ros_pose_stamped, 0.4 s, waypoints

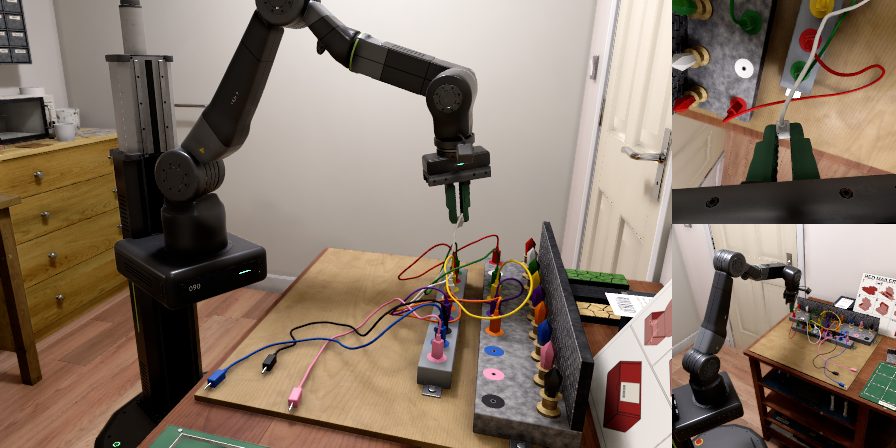R 611 248 138, 3 18 -98, -64 -76 -16, 11. Camera 1119 -547 407, -69 66 -30, 69 73 0
pose: {position: {x: 0.6110, y: 0.2476, z: 0.1380}, orientation: {x: -0.937, y: 0.338, z: 0.018, w: 0.089}}
gripper: {position: 0.0106}

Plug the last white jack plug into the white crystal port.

pose: {position: {x: 0.6714, y: 0.2658, z: 0.1544}, orientation: {x: -0.954, y: 0.240, z: -0.178, w: 0.015}}
gripper: {position: 0.0000}
